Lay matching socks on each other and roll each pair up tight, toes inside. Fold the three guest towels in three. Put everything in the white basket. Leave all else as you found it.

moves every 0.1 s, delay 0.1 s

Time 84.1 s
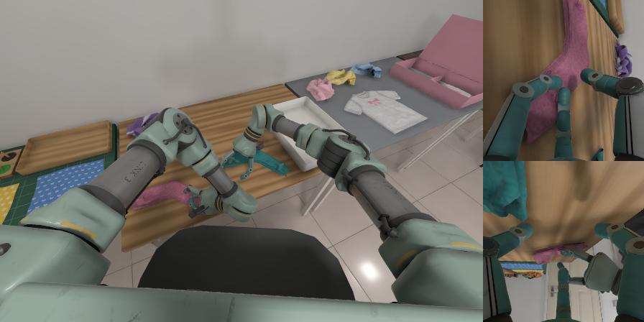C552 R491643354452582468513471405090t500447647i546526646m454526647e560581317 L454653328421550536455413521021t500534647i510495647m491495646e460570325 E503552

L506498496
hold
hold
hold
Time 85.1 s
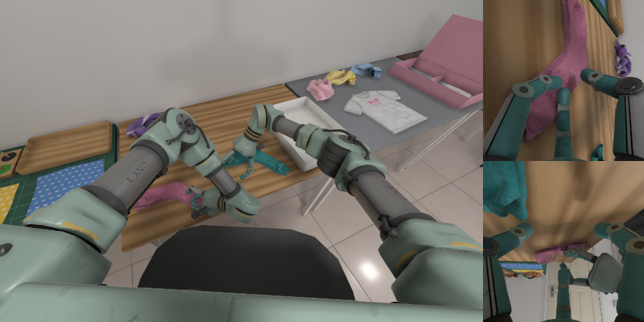C552 R491643354452582468513471405090t500447647i546526646m454526647e560581317 L456652327421550536455413521021t500534647i510495647m491495647e462569325 E503552

L501497498
L502498498
L502499498
L503499498
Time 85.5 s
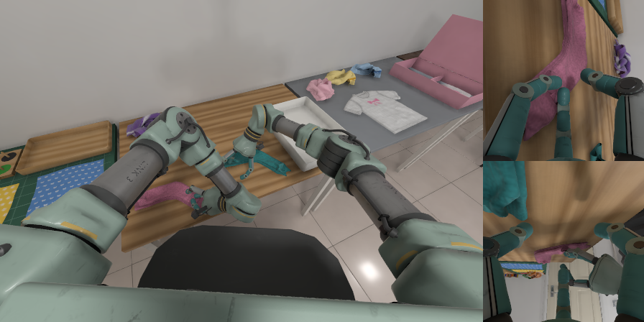C552 R491643354452582468513471405090t500447647i546526646m454526647e560581317 L457651326421550536455413521022t500534647i510495647m491495647e462569325 E503552

L503499497
L504499497
L504499497
L504499497
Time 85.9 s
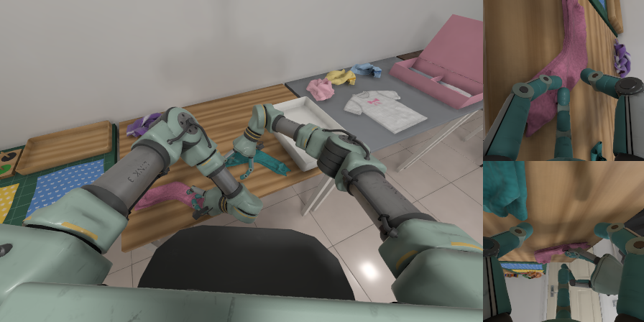C552 R491643354452582468513471405090t500447647i546526646m454526647e560581317 L458651326421550536455413521022t500534647i510495647m491495647e463569324 E503552

L505499497
L505499496
L506499496
L506499496
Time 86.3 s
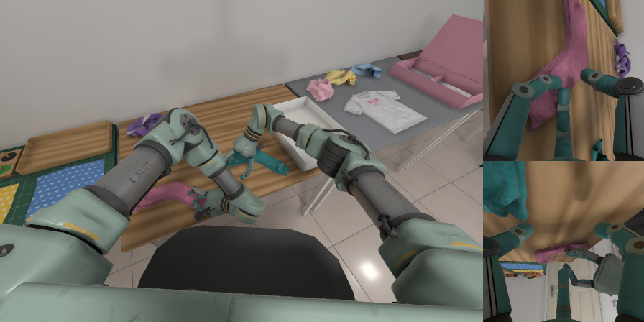C552 R491643354452582468513471405090t500447647i546526646m454526647e560581317 L459651325421550536455413521022t500534647i510495647m491495647e464569324 E503552

L506499496
hold
hold
hold
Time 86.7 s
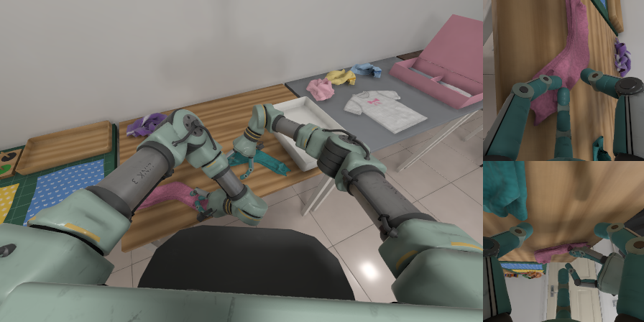C552 R491643354452582468513471405090t500447647i546526646m454526647e560581317 L461651324421550536455413521022t500534647i510495647m491495647e466570324 E503552

hold
L501498499
L503498498
L504498497
L504499497
L504499497
